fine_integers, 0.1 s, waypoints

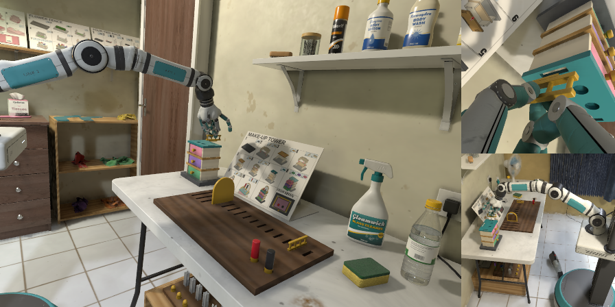R 880 81 983, 39 22 -90, -22 97 14, 8, tips 0 -11 147, -20 7 93, 7 10 148, -8 10 148, -76 -25 147. Base. Camera 359 -1027 1153, 48 85 -20, 88 -47 10
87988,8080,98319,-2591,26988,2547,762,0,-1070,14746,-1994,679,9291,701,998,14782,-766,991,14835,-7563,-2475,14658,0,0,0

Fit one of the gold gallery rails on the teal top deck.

88117,9597,97919,-2525,27104,2576,0,0,-676,14543,-2003,679,9348,480,674,14585,-583,701,14687,-7493,-2402,14665,47,71,0
